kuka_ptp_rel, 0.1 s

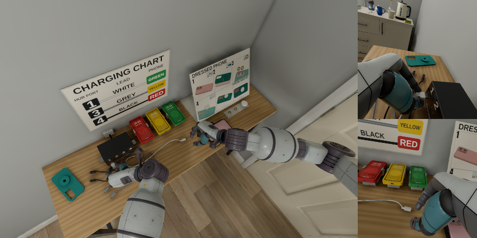R joints 47 40 -52 109 22 -68 80, 705 -109 70, 13 35 -93, 95 -30 2, 9, tips 21 37 153, 23 79 155, 9 54 93. L joints 58 35 -65 89 3 -96 160, 806 283 49, 71 4 -70, 11 -99 5, 2, tips 20 -41 153, 24 -71 155, 9 -56 79. Torso joints 549. Base. Camera 481 244 926, 36 -36 -86, -58 -81 9

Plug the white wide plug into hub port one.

R: PTP_REL {A1 0.04, A2 0.00, A3 0.01, A4 0.08, A5 -0.03, A6 -0.08, A7 0.02}
R: GRIP(8.8)
L: PTP_REL {A1 -1.18, A2 -0.16, A3 2.57, A4 0.03, A5 0.29, A6 0.76, A7 -0.38}
L: GRIP(0.0)
